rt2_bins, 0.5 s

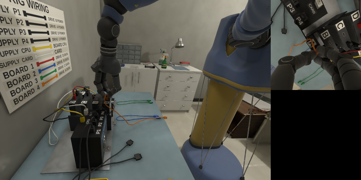R 287 -975 985, -12 -5 -99, -55 -83 10, 0, tips 0 -9 175, 15 11 178, -15 4 176. Base. Camera 787 -901 1231, -91 9 -41, 7 100 7

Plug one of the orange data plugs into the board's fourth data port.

0 123 129 129 123 135 127 255 128 128 128 128 128 128 128 128 128 128 128 128
